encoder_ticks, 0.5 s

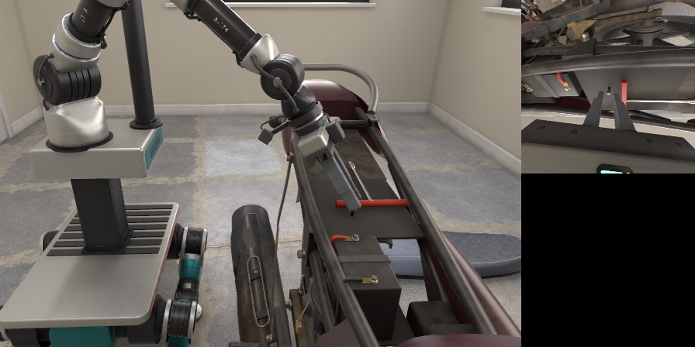R joints -50 41 18 92 -14 18 -2, 305 623 761, 14 51 -85, -97 26 0, 23. Torso joints 11. Camera 988 416 1145, -90 3 -43, 4 100 0
1480,2513,2257,3094,1885,2251,2025,23,11

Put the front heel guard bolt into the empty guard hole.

1477,2520,2255,3089,1885,2248,2026,0,11
